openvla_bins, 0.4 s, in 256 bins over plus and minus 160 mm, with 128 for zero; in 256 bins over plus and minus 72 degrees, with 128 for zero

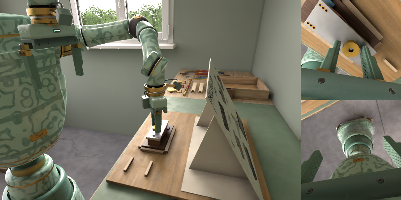R -223 -58 461, 3 92 39, -47 35 -81, 110. L 21 90 652, 4 92 38, 22 37 -90, 37. Base. Camera 417, -3 -92 -39

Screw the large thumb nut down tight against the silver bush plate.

128 128 128 128 128 128 255 128 128 128 127 107 120 86 128 128 128
